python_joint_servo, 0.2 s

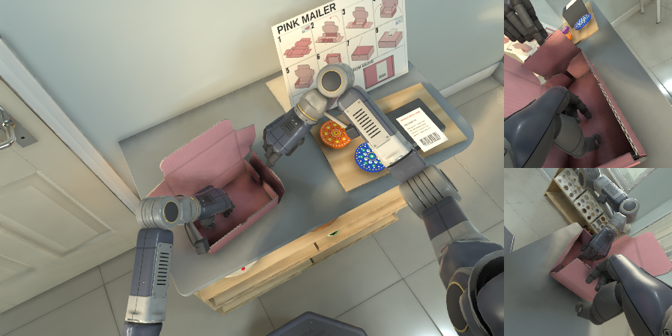R joints 30 57 -44 67 81 -97 -80, 541 -141 119, 12 12 -99, -18 98 10, 23, tips 15 20 124, 15 73 125, 6 43 74, -10 40 66, -21 39 59. L joints 28 46 -61 76 66 -75 -48, 510 51 16, 0 1 -100, -21 98 1, 19, tips 16 -20 124, 16 -64 124, 6 -43 73, -10 -41 64, -21 -39 58. Torso joints 550. Base. Camera 166 83 915, 43 -17 -89, -46 -88 -6
right.servo_j([0.527, 0.998, -0.760, 1.162, 1.414, -1.701, -1.396])
right.gripper.move(0.023)
right.move_thumb(0.015, 0.020, 0.124)
right.move_index(0.015, 0.073, 0.125)
right.move_middle(0.006, 0.043, 0.074)
right.move_ring(-0.010, 0.040, 0.066)
right.move_little(-0.021, 0.039, 0.059)
left.servo_j([0.493, 0.807, -1.057, 1.328, 1.157, -1.312, -0.843])
left.gripper.move(0.019)
left.move_thumb(0.016, -0.020, 0.124)
left.move_index(0.016, -0.064, 0.124)
left.move_middle(0.006, -0.043, 0.073)
left.move_ring(-0.010, -0.041, 0.064)
left.move_little(-0.021, -0.039, 0.058)
torso.move(0.550)
base.move(0.000, 0.000, 0.000)

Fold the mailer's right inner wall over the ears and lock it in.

right.servo_j([0.487, 1.003, -0.783, 1.218, 1.368, -1.677, -1.312])
right.move_index(0.015, 0.074, 0.125)
right.move_middle(0.006, 0.043, 0.075)
left.servo_j([0.492, 0.790, -1.065, 1.305, 1.152, -1.296, -0.865])
left.gripper.move(0.021)
left.move_thumb(0.015, -0.021, 0.124)
left.move_index(0.015, -0.072, 0.125)
left.move_middle(0.006, -0.044, 0.072)
base.move(0.000, 0.000, 0.001)
